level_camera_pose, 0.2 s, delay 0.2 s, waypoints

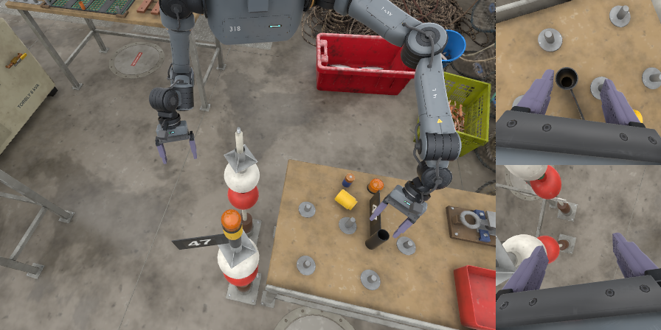R -249 820 523, 8 90 -42, -98 0 -18, 94. L 410 841 282, -38 83 -40, -72 0 69, 68. Base. Camera 1808, -1 86 51, 100 1 0
R438705381508590458402500482094 L603710320462583460428500569068 B500500500

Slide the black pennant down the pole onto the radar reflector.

R438705381508591458402500481094 L606711318464585461427500568068 B500501500
